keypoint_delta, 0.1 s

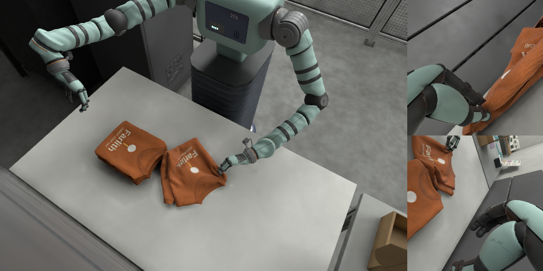R -410 732 578, -18 91 -37, 86 -3 -51, 46, tips 13 10 104, 18 69 105, 3 69 105. L 86 999 462, -62 71 -33, 62 71 34, 1, tips 13 -31 106, 18 -44 106, 2 -45 107. Base. Camera 1028, 2 85 53, 100 -2 0

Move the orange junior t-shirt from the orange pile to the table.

R500500500504500498496500502t500499500i500500500m500500500 L499499499497496498502502501t504466482i497521489m502510493 B500500500
